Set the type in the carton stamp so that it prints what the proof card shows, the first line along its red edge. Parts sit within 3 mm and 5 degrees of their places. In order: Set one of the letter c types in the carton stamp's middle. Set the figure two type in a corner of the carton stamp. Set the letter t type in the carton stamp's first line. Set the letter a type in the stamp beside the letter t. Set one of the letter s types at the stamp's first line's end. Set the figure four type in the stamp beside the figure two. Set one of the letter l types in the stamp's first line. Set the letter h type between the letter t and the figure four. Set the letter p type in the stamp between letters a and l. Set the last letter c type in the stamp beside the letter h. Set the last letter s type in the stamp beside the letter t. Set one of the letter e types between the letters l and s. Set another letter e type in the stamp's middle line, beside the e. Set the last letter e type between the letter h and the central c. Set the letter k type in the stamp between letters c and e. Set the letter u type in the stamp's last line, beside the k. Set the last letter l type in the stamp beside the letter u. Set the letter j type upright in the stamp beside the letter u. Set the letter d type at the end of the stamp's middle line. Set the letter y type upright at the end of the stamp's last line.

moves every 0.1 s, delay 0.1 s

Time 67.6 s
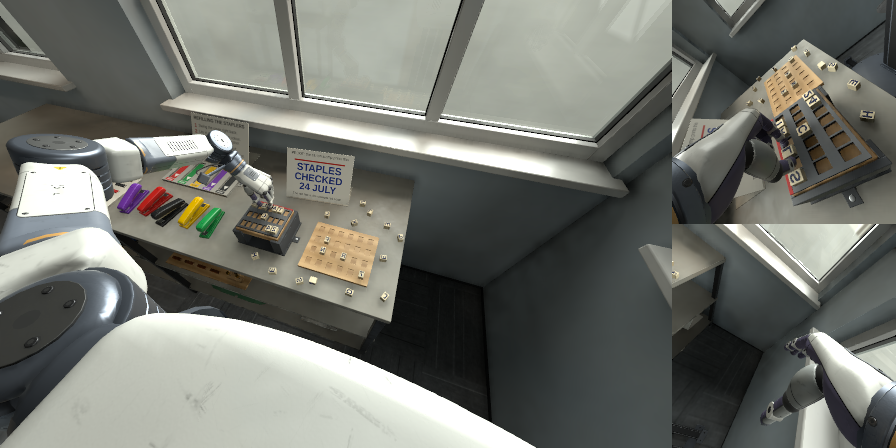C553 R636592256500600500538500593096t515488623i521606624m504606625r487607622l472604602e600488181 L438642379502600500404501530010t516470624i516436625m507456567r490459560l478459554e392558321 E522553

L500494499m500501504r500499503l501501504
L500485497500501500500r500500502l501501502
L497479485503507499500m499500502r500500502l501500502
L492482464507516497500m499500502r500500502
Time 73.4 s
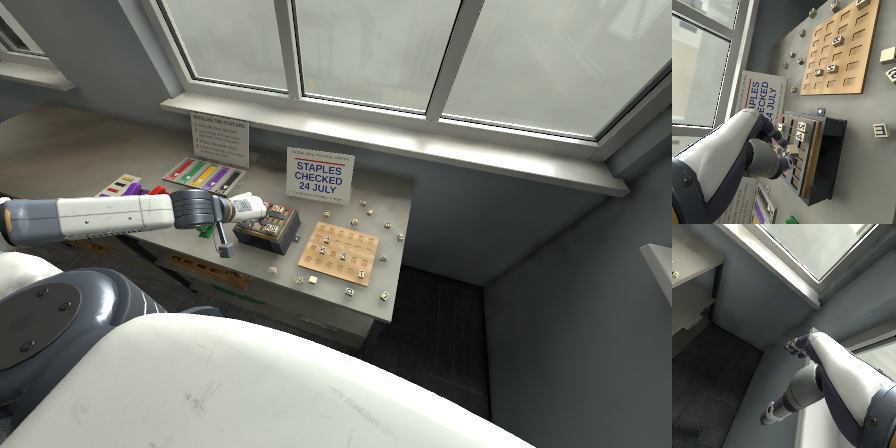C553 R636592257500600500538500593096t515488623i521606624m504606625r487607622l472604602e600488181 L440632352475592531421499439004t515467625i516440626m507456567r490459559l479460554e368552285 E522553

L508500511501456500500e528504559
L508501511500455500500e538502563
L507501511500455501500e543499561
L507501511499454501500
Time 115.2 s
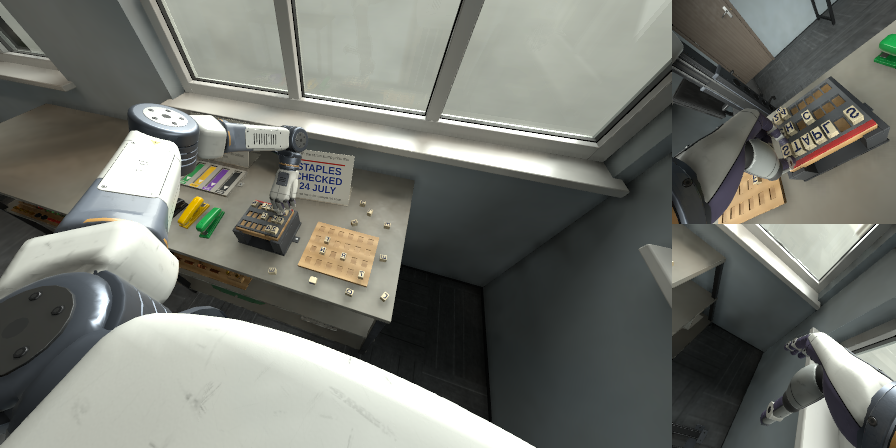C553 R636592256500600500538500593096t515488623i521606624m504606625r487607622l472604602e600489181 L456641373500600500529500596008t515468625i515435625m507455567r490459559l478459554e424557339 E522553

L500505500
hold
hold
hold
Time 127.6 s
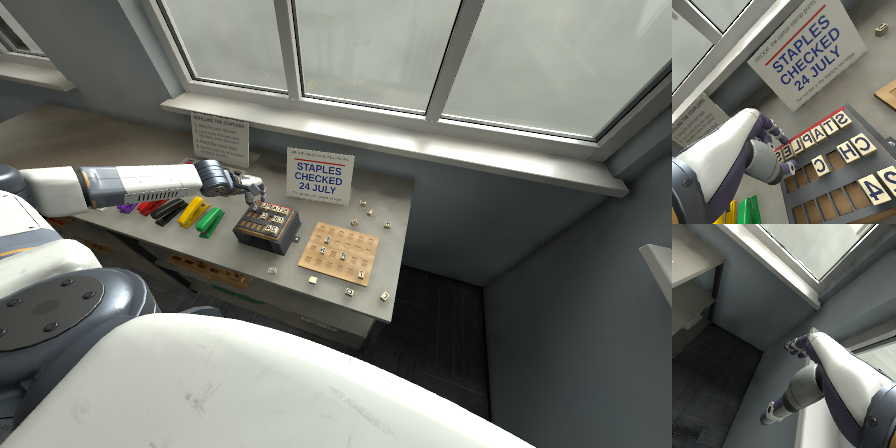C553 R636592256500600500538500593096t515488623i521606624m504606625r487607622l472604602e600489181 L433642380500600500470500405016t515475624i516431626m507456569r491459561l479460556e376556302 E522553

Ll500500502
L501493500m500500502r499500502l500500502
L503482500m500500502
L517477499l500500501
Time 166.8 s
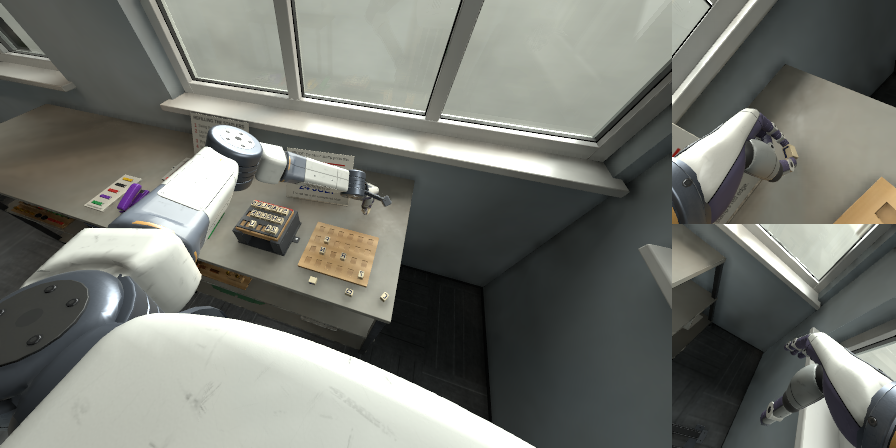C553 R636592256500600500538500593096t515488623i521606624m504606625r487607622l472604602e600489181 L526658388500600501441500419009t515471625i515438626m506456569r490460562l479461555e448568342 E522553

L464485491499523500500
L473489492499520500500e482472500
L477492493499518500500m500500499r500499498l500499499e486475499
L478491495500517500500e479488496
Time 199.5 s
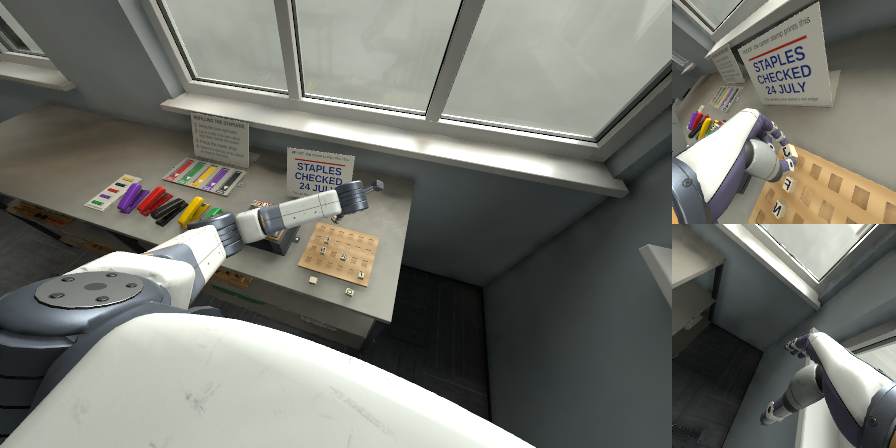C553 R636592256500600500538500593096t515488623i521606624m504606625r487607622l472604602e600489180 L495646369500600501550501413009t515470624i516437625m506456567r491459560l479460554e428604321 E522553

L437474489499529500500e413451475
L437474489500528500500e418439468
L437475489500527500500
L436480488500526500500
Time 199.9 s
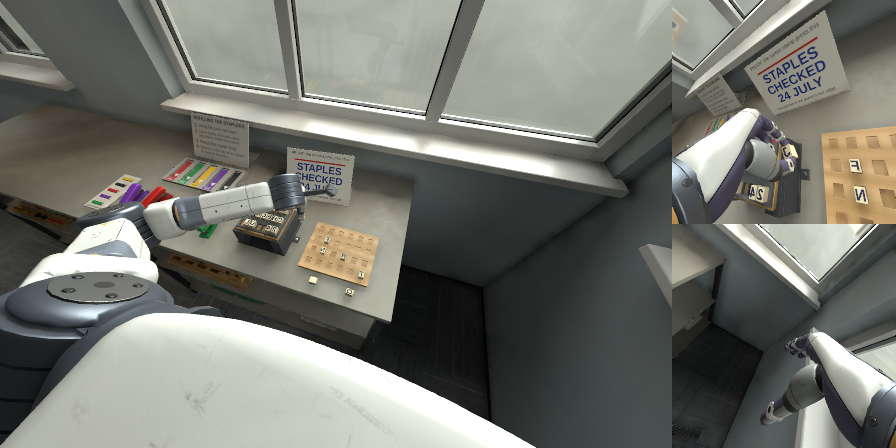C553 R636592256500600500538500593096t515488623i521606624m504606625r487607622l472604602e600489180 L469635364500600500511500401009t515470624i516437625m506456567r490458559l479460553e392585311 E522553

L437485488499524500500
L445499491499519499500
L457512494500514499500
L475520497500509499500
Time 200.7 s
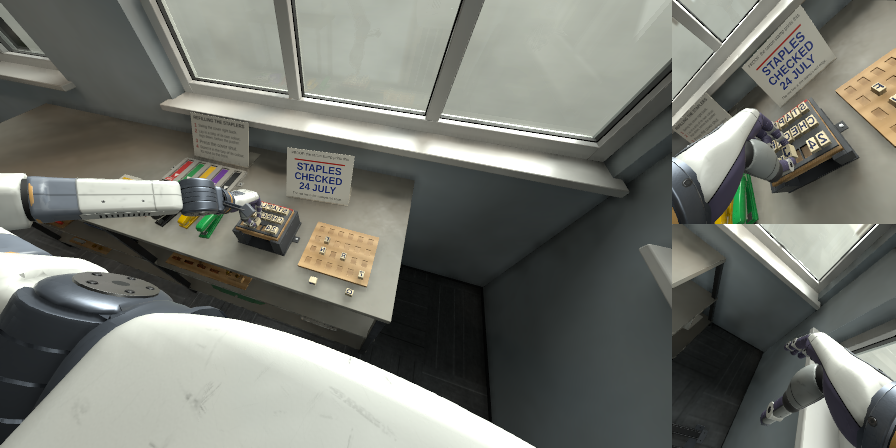C553 R636592256500600500538500593096t515488623i521606624m504606625r487607622l472604602e600489180 L437636358500600500469500405009t515470624i516437625m506456567r490458559l478459553e371547292 E522553

L500500500
L500501501
L500505501500499500500
L499509500500498500500
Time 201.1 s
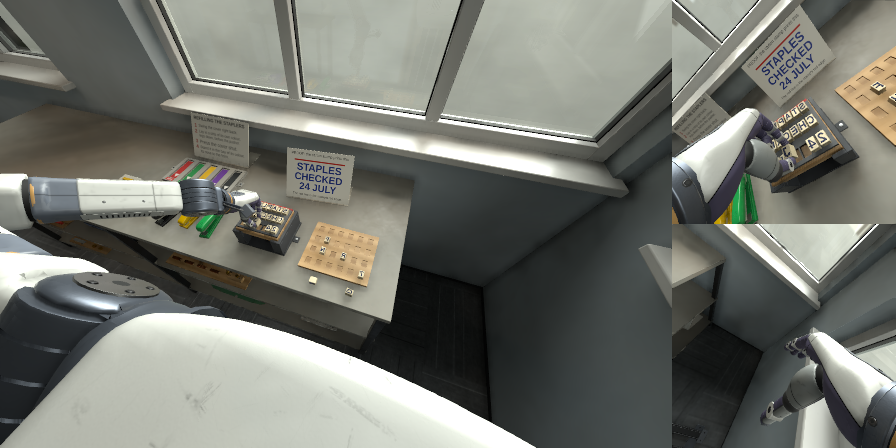C553 R636592257500600500538500593096t515488623i521606624m504606625r487607622l472604602e600489181 L437637358500600500468500405009t515470624i516437625m506456567r490458559l478459553e371547292 E522553

L499510500
L499508500
L500505500t501493498i500505499m500500499
L500504500
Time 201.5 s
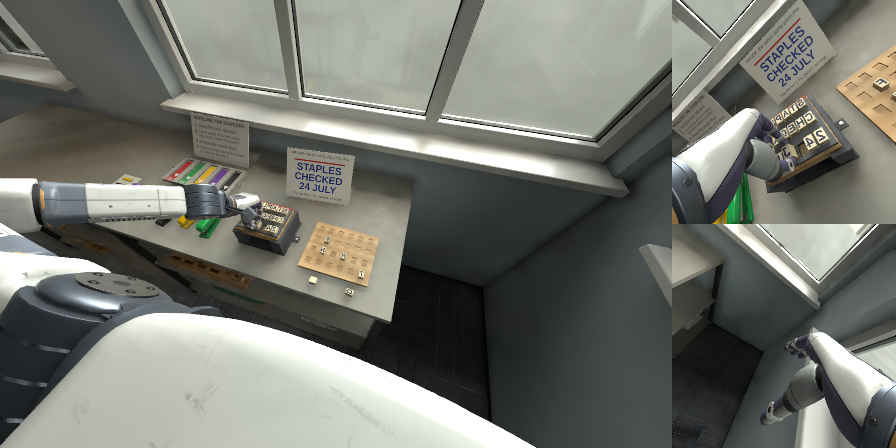C553 R636592256500600500538500593096t515488623i521606624m504606625r487607622l472604602e600489181 L436640358500600500470500405009t515470624i516437625m506456567r490458559l478459553e371550293 E522553

L500504500
L500505500
L500505500
hold
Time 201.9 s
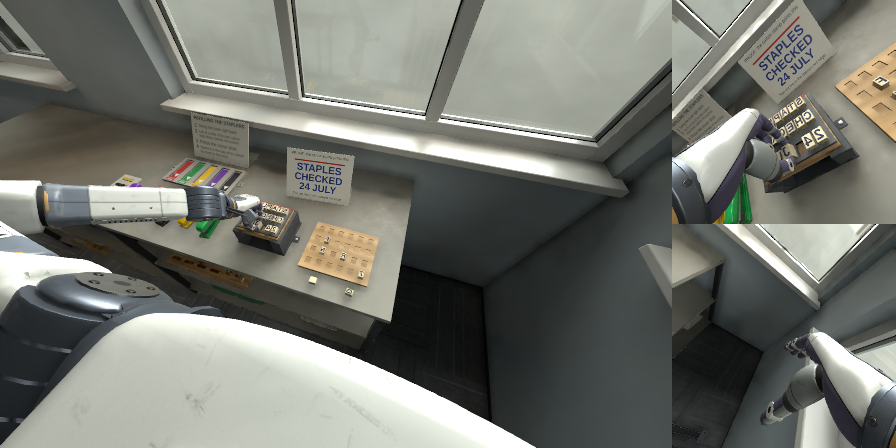C553 R636592257500600500538500593096t515488623i521606624m504606625r487607622l472604602e600489181 L436642358500600500470500405009t515470624i515437626m506456566r490458559l478459553e371551293 E522553

hold
hold
Lt501497499i501503499
Lt500501500i500501500
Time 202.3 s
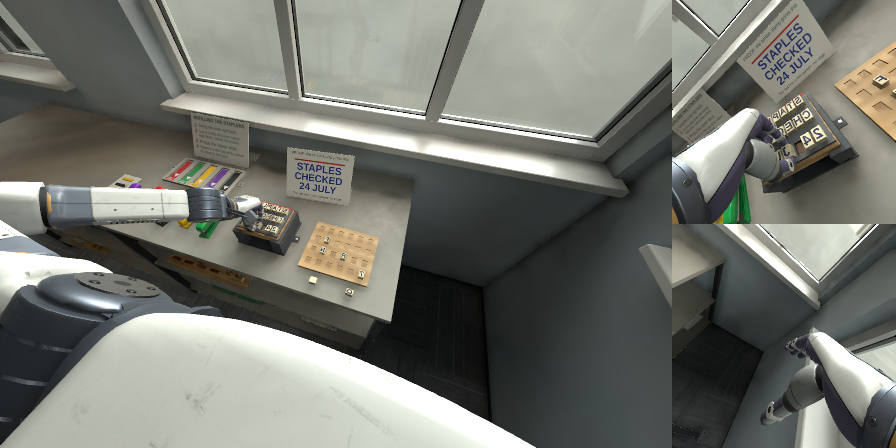C553 R636592257500600500538500593096t515488623i521606624m504606625r487607622l472604602e600489181 L436642358500600500470500405009t515470624i515437626m506456566r490458559l478459553e371551293 E522553

L500499500t500502500i500498500
Lt500503500i500496500
hold
Lt500501500m500500502r500500501l500500501
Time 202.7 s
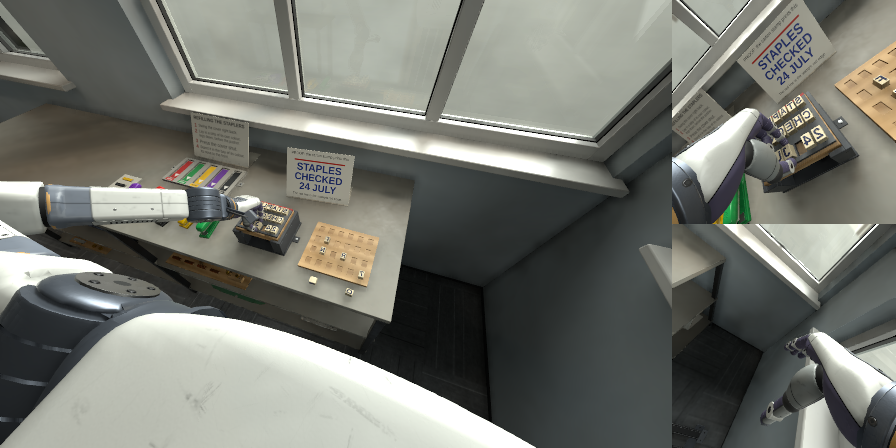C553 R636592256500600500538500593096t515488623i521606624m504606625r487607622l472604602e600489181 L436642358500600500470500405011t515472624i515436626m506456566r490458559l478459553e371551293 E522553

Lm500501503r500500502l500501503
Lm500501503l500501503
Li499499500m500500502r500500502
Lm500500502r500500502
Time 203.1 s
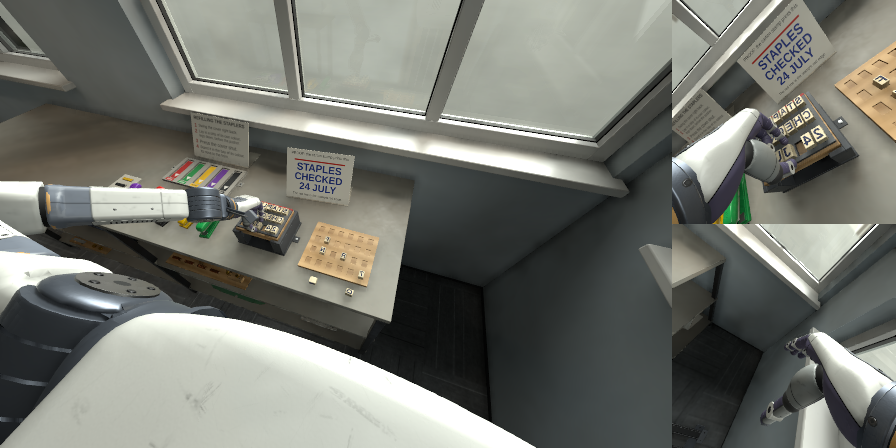C553 R636592257500600500538500593096t515488623i521606624m504606625r487607622l472604602e600489181 L436642358500600500470500405014t515473624i516433626m506457569r490459561l478460556e371551293 E522553

L500494500l501500501
L501484499500501500500r500501501
L511479493500507500500m500499502r500501501
L528483482500515500500m500500502r500500502l500500502
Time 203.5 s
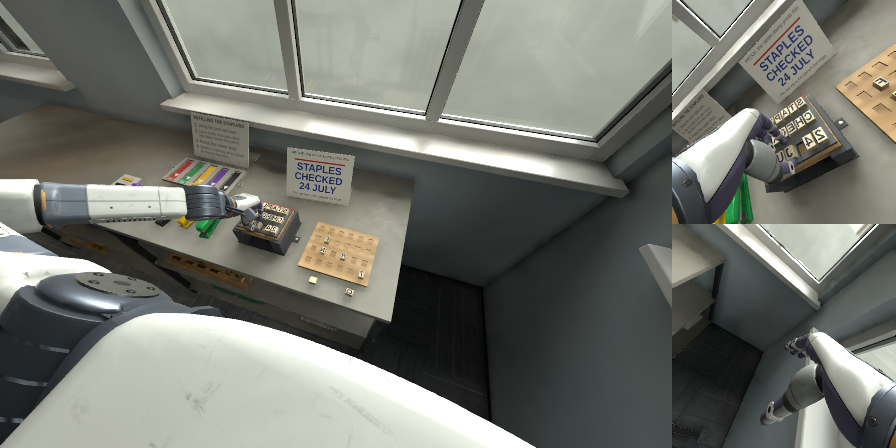C553 R636592256500600500538500593096t515488623i521606624m504606625r487607622l472604602e600489180 L437639358500600500469500405014t515473624i515432626m506457570r490459563l479461557e371549292 E522553

L543492472500524500500i500501500m500500502r500500502
L551501467500530500500m500500502r500500502
L553508466499535500500
L554513465499538500500m500499502
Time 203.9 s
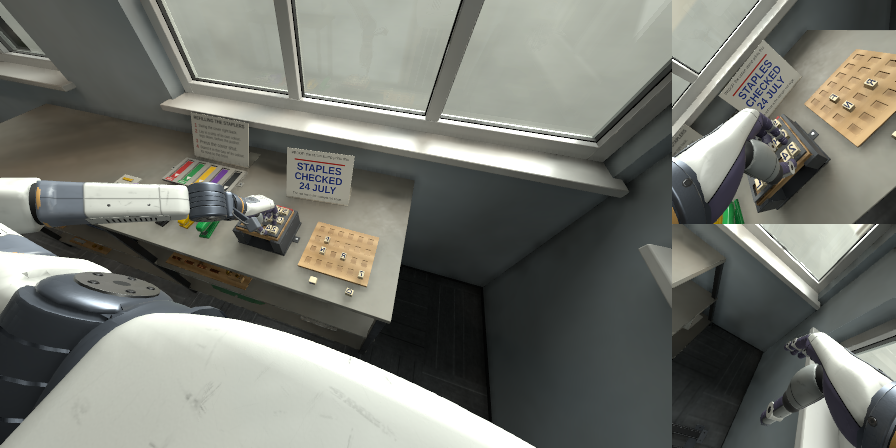C553 R636592257500600500538500593096t515488623i521606624m504606625r487607622l472604602e600489181 L452635348500600501442500418014t515473624i515432626m506457572r490459565l478461559e371551294 E522553

L553514466500540500500
L553514465500541500500e520545520
L553514466500541499500e527544524
L554514466500540499500e534544527
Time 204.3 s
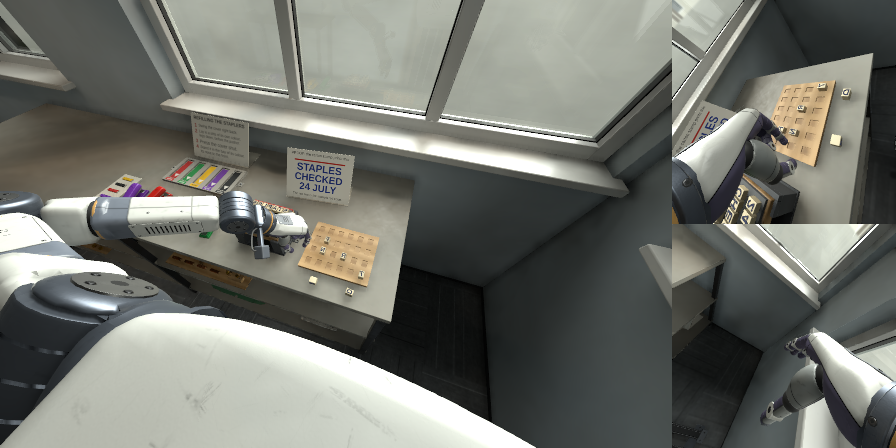C553 R636592257500600500538500593096t515488623i521606624m504606625r487607622l472604602e600489181 L474641334499600500408499462014t515473624i515432626m506456574r490459566l478461559e377568300 E522553

L554515466500539500500
L552516467500536500500
L547516469500530500500
L541515473500524500500
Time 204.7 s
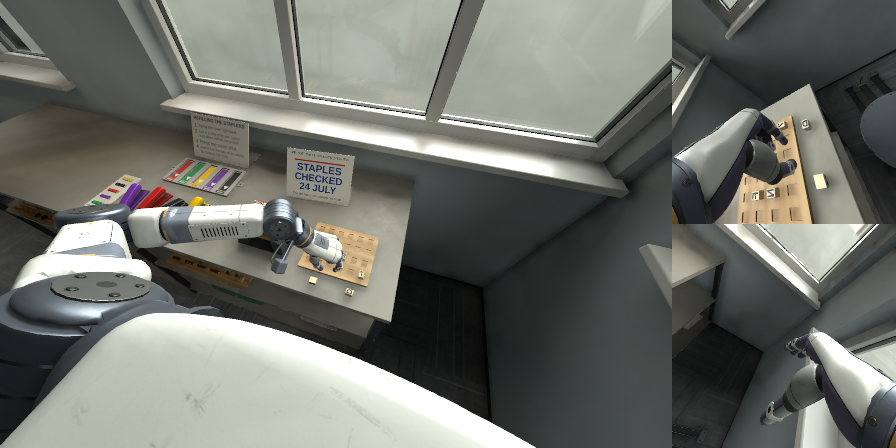C553 R636592256500600500538500593096t515488623i521606624m504606625r487607622l472604602e600489181 L496647320500600500401500515014t515473624i515432626m506456574r490459566l478461559e393587311 E522553

L530515481500516500500
L516516490500509500500
L506513496
hold
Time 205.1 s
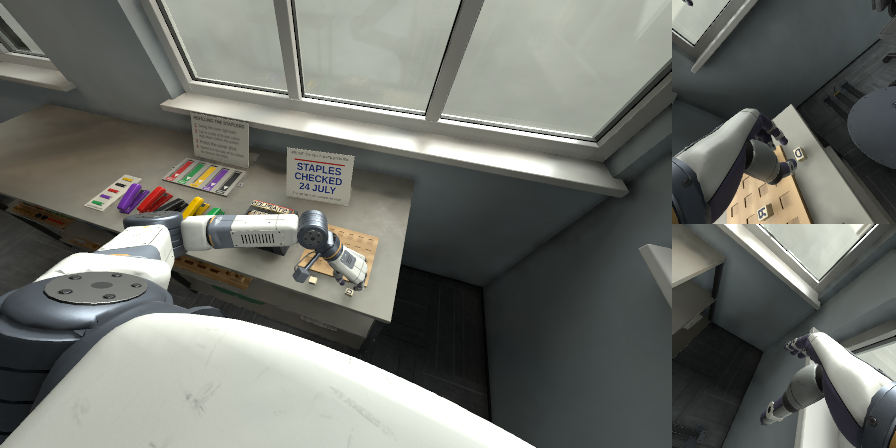C553 R636592256500600500538500593096t515488623i521606624m504606625r487607622l472604602e600489181 L509654311499600500408499540014t515473624i515432626m506456574r490459566l478461559e407597316 E522553

hold
hold
L500500500
L500505500t500502500i500499500
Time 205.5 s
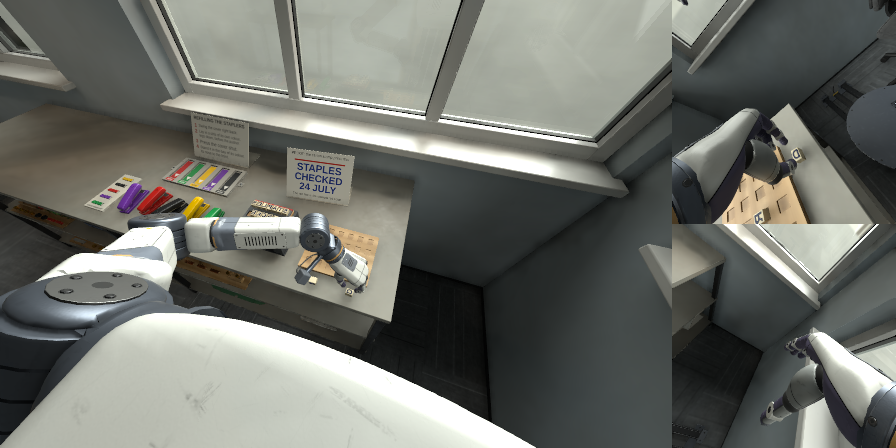C553 R636592256500600500538500593096t515488623i521606624m504606625r487607622l472604602e600489181 L509655311500600500409500541014t515473624i515432626m506456574r490459566l478461559e408598316 E522553

L500515499500499500500
L500520499
L500519499500499500500
L500512500
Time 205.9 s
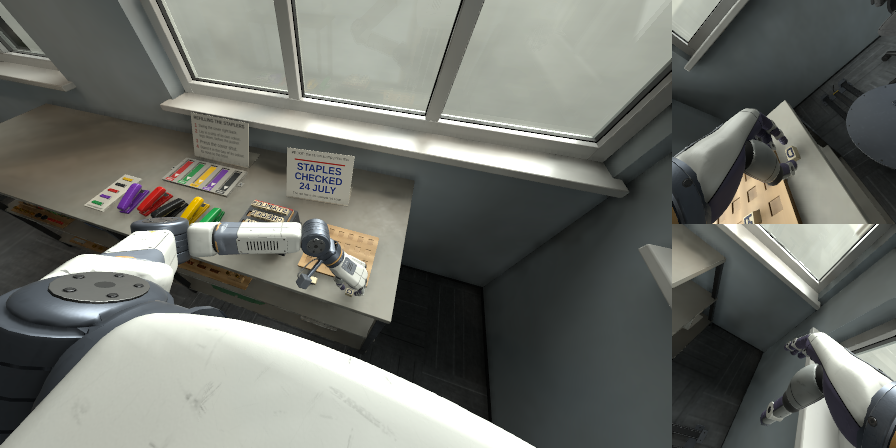C553 R636592256500600500538500593096t515488623i521606624m504606625r487607622l472604602e600489181 L509661311499600500408499540017t515475624i515431626m506456574r490459566l478461559e408599315 E522553

hold
L500501500
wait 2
Lt500495500i500506500
hold
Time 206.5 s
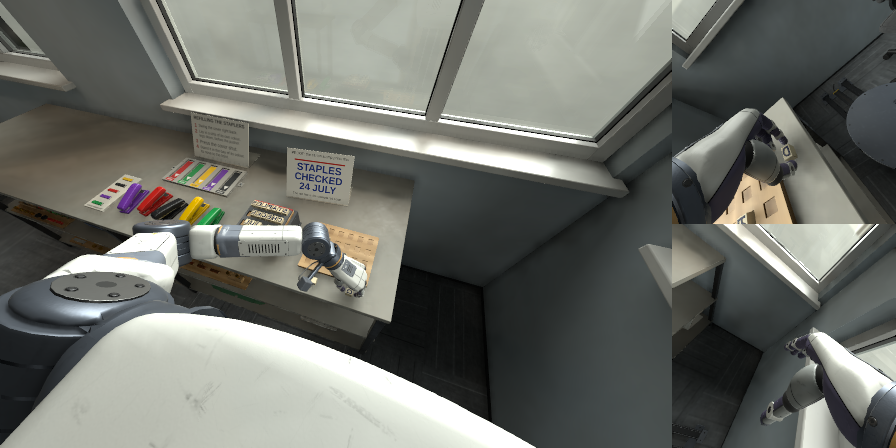C553 R636592256500600500538500593096t515488623i521606624m504606625r487607622l472604602e600489181 L509663311500600500408500539016t515475624i515432626m506456574r490459566l478461559e408601314 E522553

Lt500495500i500507500
Lt500496500i501507500
Lt501498500i501504499
Lt501495498i501506497m500500497r500500498l501500498
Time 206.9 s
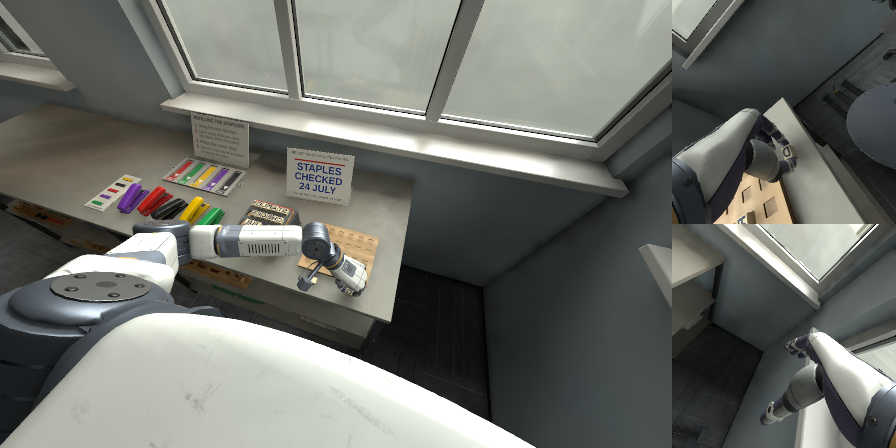C553 R636592256500600500538500593096t515488623i521606624m504606625r487607622l472604602e600489181 L509663311500600500408500539010t515472625i515438627m506456574r490459566l478461559e408601314 E522553

L498496502500499500500t501494498r500500497
L493487505500497500500t500491498i501507498m500500497l501500497
L482479513500492500500m500500497r500500497
L468475523500486500500t500493499m500500497r500500497l500500498
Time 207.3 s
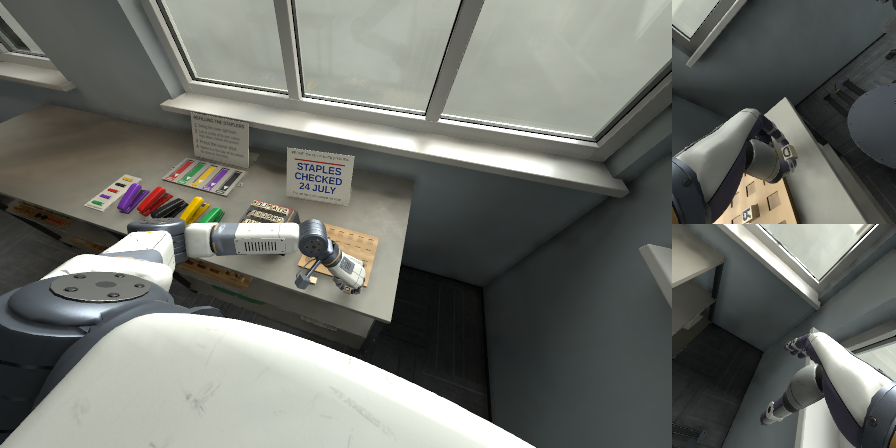C553 R636592256500600500538500593096t515488623i521606624m504606625r487607622l472604602e600489181 L507660312500600500407500536009t515471624i516438625m506456571r490459563l479461556e407599314 E522553

L457475532500480499500
L451476537500475499500i501508498m500500497r500499498l500499498
L449477538500472500500
L448477538500469500500
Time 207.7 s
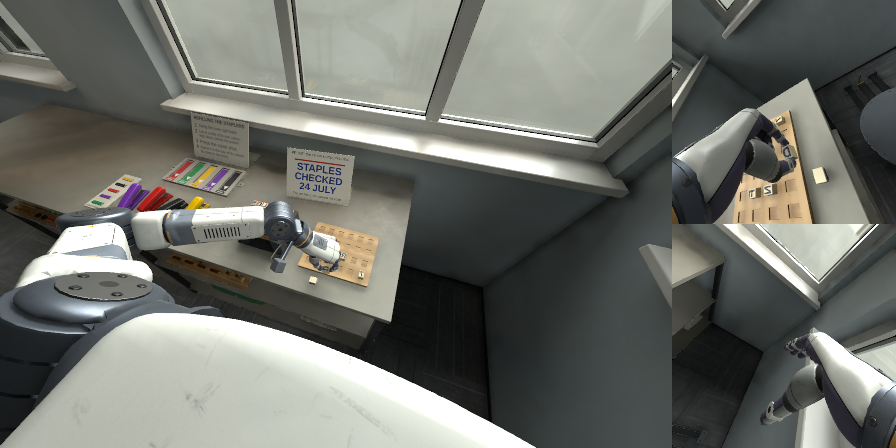C553 R636592256500600500538500593096t515488623i521606624m504606625r487607622l472604602e600489181 L489650326500600500400500507009t515471625i516438626m507456567r490459560l479460554e391586309 E522553

L448477538500468500500
L448478538500467500500
L448478538500466500500
L449478538500466500500
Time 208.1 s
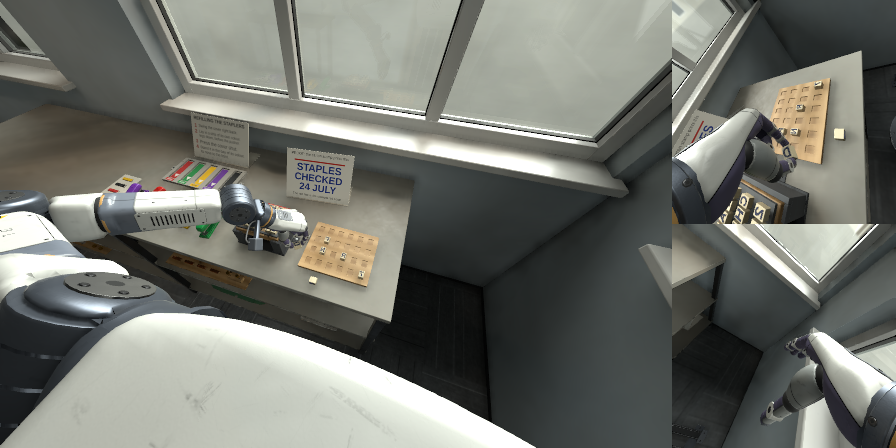C553 R636592257500600500538500593096t515488623i521606624m504606625r487607622l472604602e600489181 L470641339500600500406500467009t515471625i516439626m507456567r490459559l479459554e377567300 E522553

L448478539500467500500
L448478539500468501500
L448481538500470501500
L447486539500471500500t502492498
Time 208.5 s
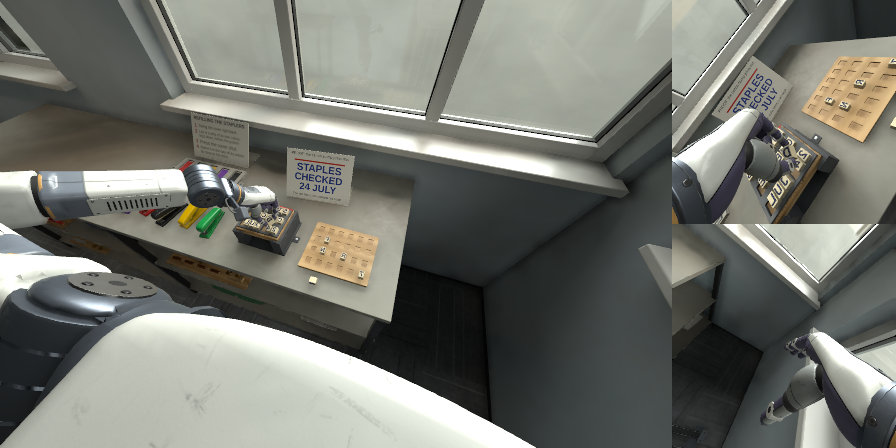C553 R636592257500600500538500593096t515488623i521606624m504606625r487607622l472604602e600489181 L446631357500600500435500424009t515471625i516439626m507456567r490459559l479459554e371550293 E522553

L451497536500475500500
L460509530500480500500
L473519520500487501500
L487522510500492501500
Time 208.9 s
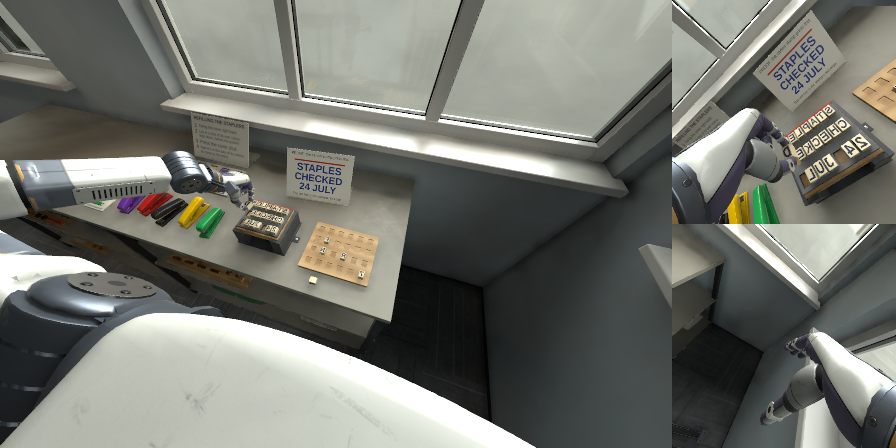C553 R636592257500600500538500593096t515488623i521606624m504606625r487607622l472604602e600489181 L428631371501600500464500407009t516471624i516438626m507456567r490459559l479459554e371546291 E522553

L496517503
L500509500501498500500
hold
hold
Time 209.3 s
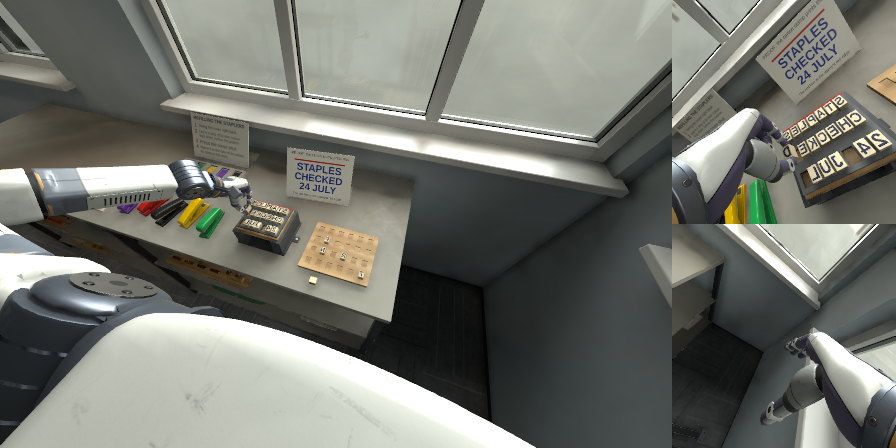C553 R636592256500600500538500593096t515488623i521606624m504606625r487607622l472604602e600489181 L426637372500600500469500405009t516471624i516438626m507456567r490459559l479459554e371550293 E522553

hold
L500505500500502500500
L500509501
L500510500
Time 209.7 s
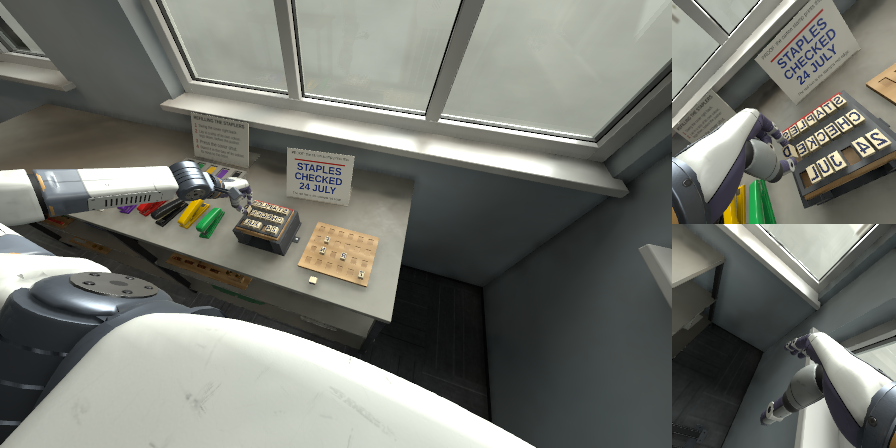C553 R636592256500600500538500593096t515488623i521606624m504606625r487607622l472604602e600489181 L426638372500600500467500405009t516471624i516438626m507456567r490459559l479459554e371550293 E522553

L500507500500501500500
L499505500
L500504500
L500505500
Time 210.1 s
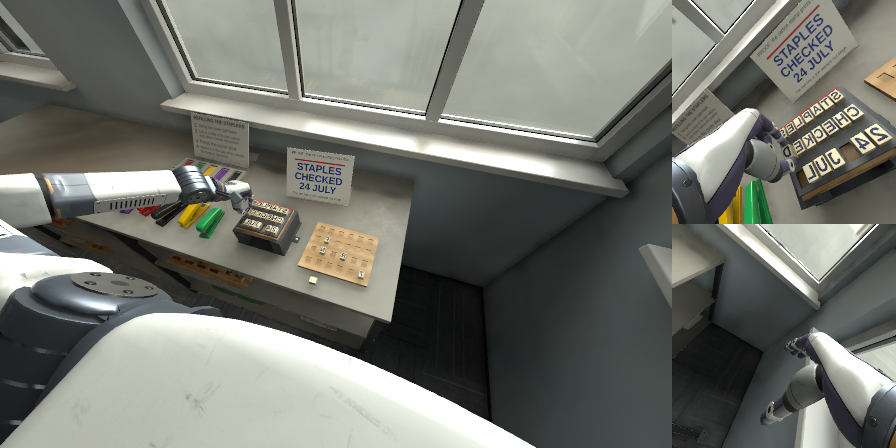C553 R636592256500600500538500593096t515488623i521606624m504606625r487607622l472604602e600489181 L426641372500600500466500406009t516471624i516438626m507456567r490459559l479459554e371552294 E522553

L500505500
hold
L500501500t500492498
hold
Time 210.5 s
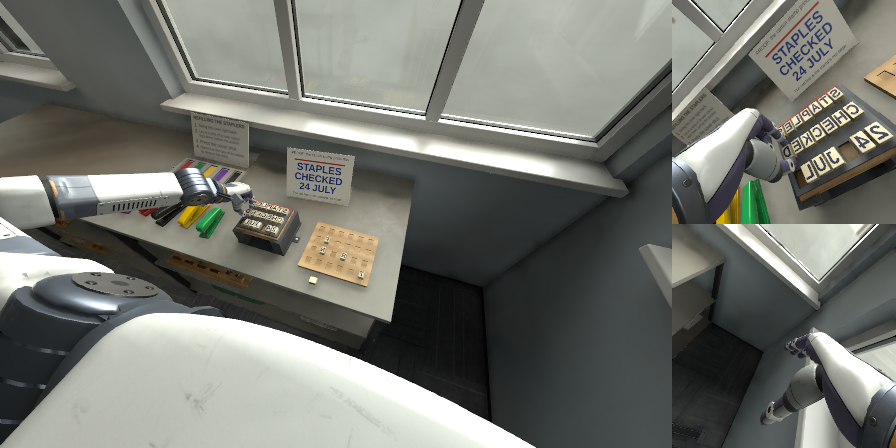C553 R636592256500600500538500593096t515488623i521606624m504606625r487607622l472604602e600489181 L426642372500600500467500406009t516471624i516438626m507456567r490459559l479459554e372553294 E522553

hold
Lt500496499i500504499
Lt501500500i500501500
Lt500502500i500498500
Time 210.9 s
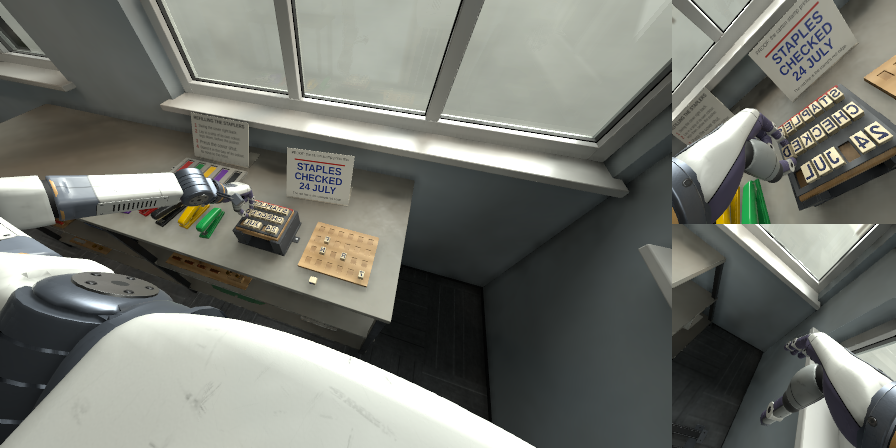C553 R636592256500600500538500593096t515488623i521606624m504606625r487607622l472604602e600489181 L426643372500600500467500406010t516471624i515438626m507456567r490459559l479459554e372553294 E522553

L500499500t500504500i500496500
Lt500505500i500493500m500500502r500500502l500500501
Lt500503500l500501503
Lt499500500i500497500m500500502l500501504
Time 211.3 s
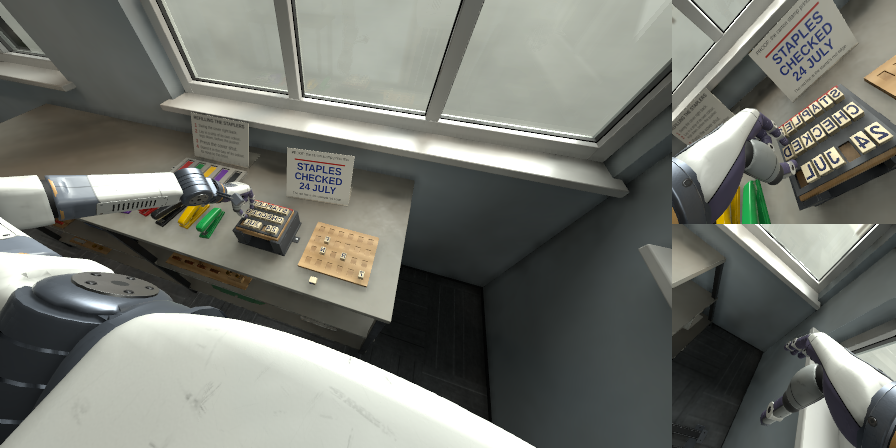C553 R636592257500600500538500593096t515488623i521606624m504606625r487607622l472604602e600489181 L426642372500600500467500406017t516476625i516433626m507456568r490459560l478460554e372553294 E522553

Lm500500502r500500502l500501504
Li499498500m500500502r500500502
L500500498i499497500m500500502r500500502
L500494497m500500502r500500502l501500501
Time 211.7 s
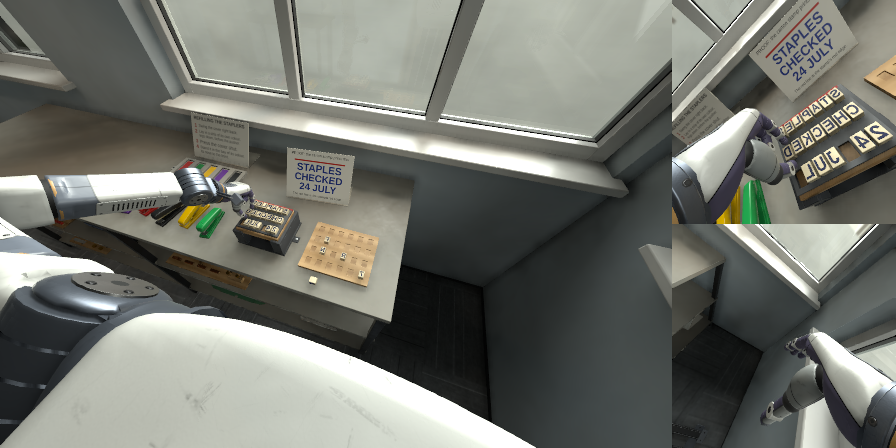C553 R636592257500600500538500593096t515488623i521606624m504606625r487607622l472604602e600489181 L426642372500600500467500406016t515475625i515433625m507456570r490459563l478461559e372553294 E522553

L500485498499499500500m499500502r500500502
L507479493499493497500i500501500m499500502
L520480479498485493500m500500502r500501501
L531487468498478489500r500501501
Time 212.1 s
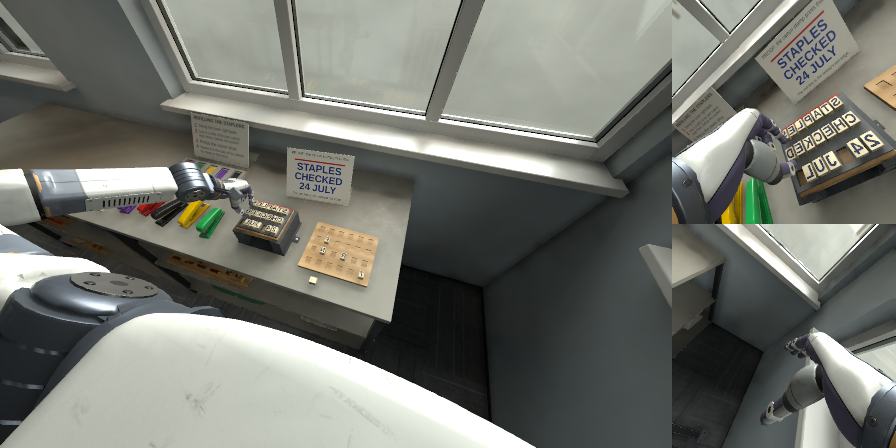C553 R636592256500600500538500593096t515488623i521606624m504606625r487607622l472604602e600489181 L428636370503600499473500404017t515475625i515430626m506456573r490459565l479461559e371549293 E522553

L536495464498474486500
L537502463499471485500m500500501
L536506463501469484500
L538508461503467482500
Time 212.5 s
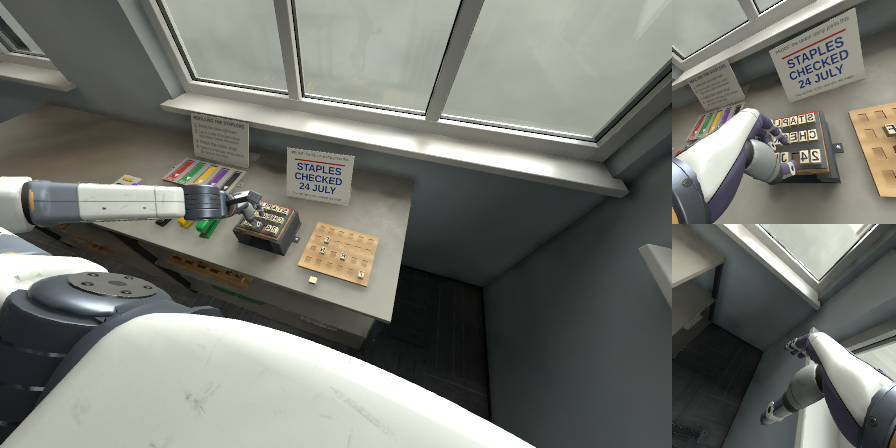C553 R636592257500600500538500593096t515488623i521606624m504606625r487607622l472604602e600489181 L443634355522598503510500401017t515475625i515431626m507456574r490460566l479461559e370548292 E522553

L539509460506465482500
L541509458508463482500e521569521
L541511458510464484500e535588520
L541513460512465486500
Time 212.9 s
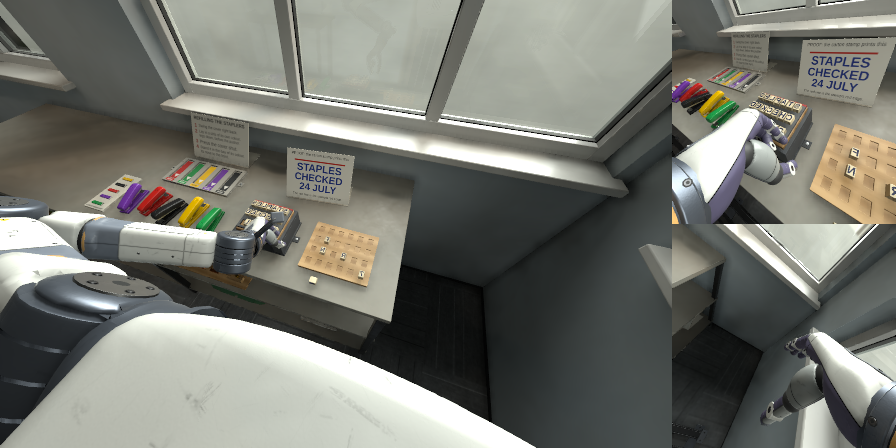C553 R636592257500600500538500593096t515488623i521606624m504606625r487607622l472604602e600489181 L460637339539588527557500418017t515475625i515431626m506456574r490460566l479461559e375566298 E522553

L534515466511471489500
L526514474508479493500
L520514480506484496500e537552482
L519514482506486496500e532555457
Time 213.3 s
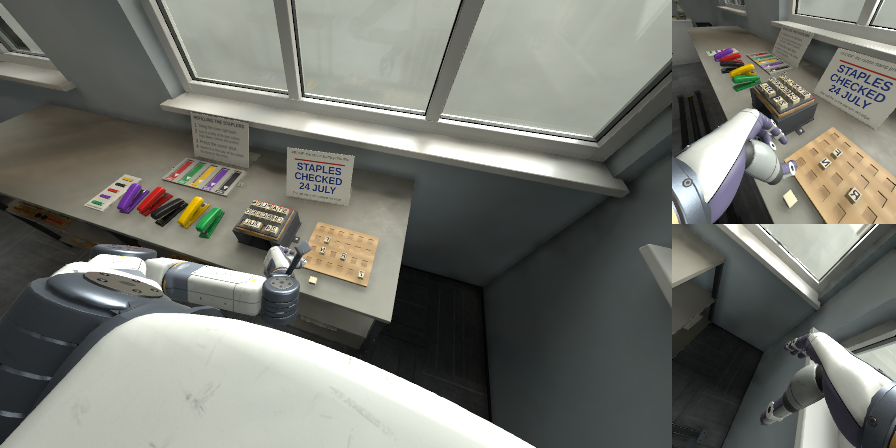C553 R636592257500600500538500593096t515488623i521606624m504606625r487607622l472604602e600489181 L472642327536577553583500444017t515475625i515431626m506456574r490460566l479461559e394601299 E522553

L518516483506486496500e531554438
L516523482507485497500e533547435
L515529484508485497500e534534444
L510529489506489498500e525521457
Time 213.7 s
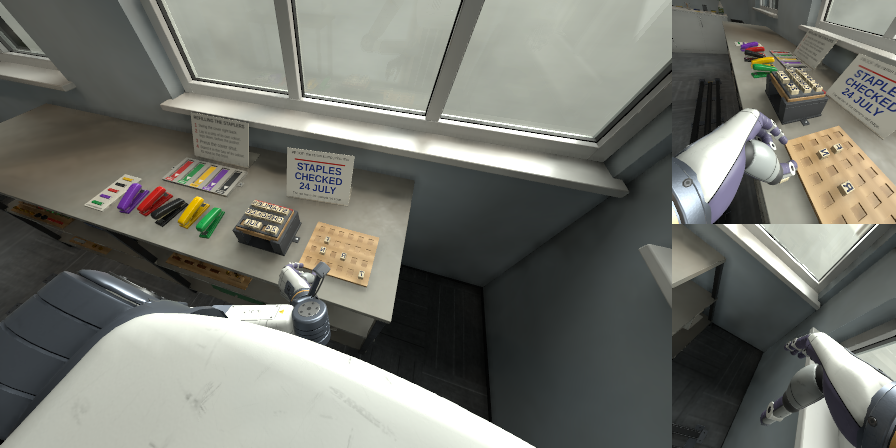C553 R636592256500600500538500593096t515488623i521606624m504606625r487607622l472604602e600489181 L478648322529571564591500459017t515475625i515431626m506456574r490460566l479461559e407622278 E522553

L504522496503494499500e513510471
L501512500e505504485
L500504500
hold
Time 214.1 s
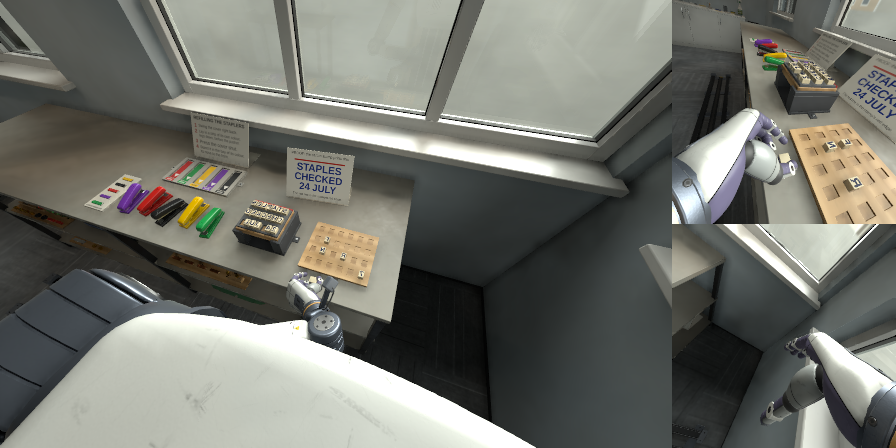C553 R636592256500600500538500593096t515488623i521606624m504606625r487607622l472604602e600489181 L481657319522567571595500470017t515475625i515431626m506456574r490460566l479461559e414628265 E522553

hold
L500510500e501501491
L500520501e503502483
L500521500e504502483
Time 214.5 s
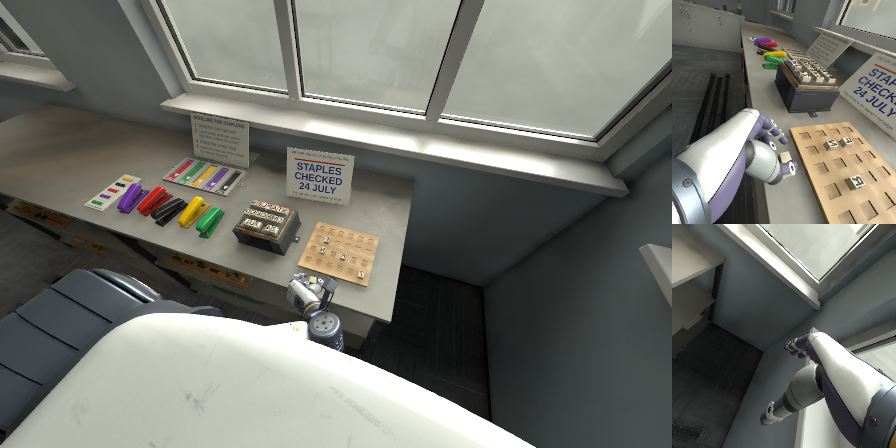C553 R636592256500600500538500593096t515488623i521606624m504606625r487607622l472604602e600489180 L481659319522567571595500470017t515475625i515431626m506456574r490460566l479461559e414628263 E522553

L500516499e504502487
L500509499
hold
hold
